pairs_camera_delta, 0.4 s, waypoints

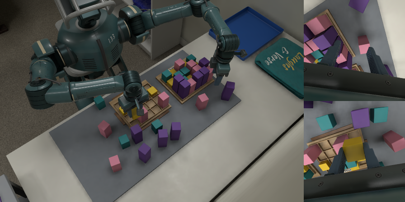R -70 45 1040, -1 54 84, -84 46 -30, 37. L 285 -107 1114, -2 53 85, -1 85 -53, 57. Base. Camera 1075, 1 -53 -85

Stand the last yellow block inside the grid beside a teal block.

R: position x=+31 y=-69 z=+62 rotation rx=+0.4 ry=-2.5 rz=-4.1 grip=-37 | L: position x=+84 y=+11 z=+33 rotation rx=-0.1 ry=+6.5 rz=+9.1 | base forward=+0 left=+0 turn_left=+0.0
